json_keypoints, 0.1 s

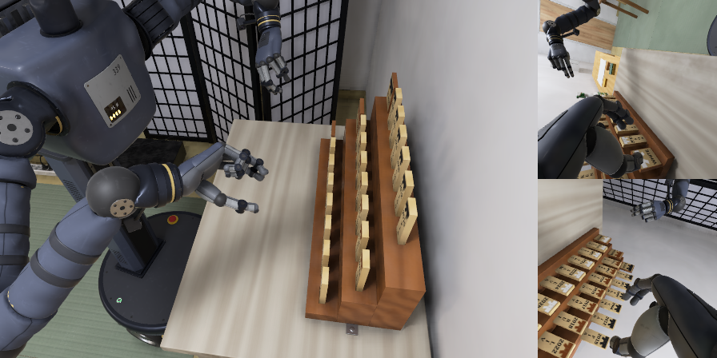R 521 -137 1101, 88 19 -42, -21 98 0, 57, tips 15 10 124, 24 83 125, 6 83 125, -10 40 66, -21 39 60. L 407 303 997, 54 -6 -84, 10 99 0, 44, tips 15 -17 124, 24 -76 125, 7 -76 125, -9 -40 66, -21 -39 59. Base. Camera 708 -489 1585, -27 60 -76, 93 36 -5
{"right": {"points": [415.0, -160.1, 1152.1, 529.4, -174.7, 1101.1, 512.9, -99.1, 1101.2], "thumb": [15.2, 10.4, 124.1], "index": [23.9, 83.0, 125.1], "middle": [5.9, 82.7, 124.9], "ring": [-9.7, 40.4, 65.8], "little": [-21.5, 38.8, 59.9]}, "left": {"points": [343.2, 310.0, 1098.5, 410.7, 335.1, 997.3, 404.3, 271.6, 997.4], "thumb": [15.2, -17.1, 124.3], "index": [24.2, -75.8, 125.1], "middle": [6.6, -76.3, 125.2], "ring": [-9.5, -40.4, 65.6], "little": [-21.0, -39.1, 59.2]}, "base": [0.0, 0.0, 0.000]}

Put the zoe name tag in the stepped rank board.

{"done": true}
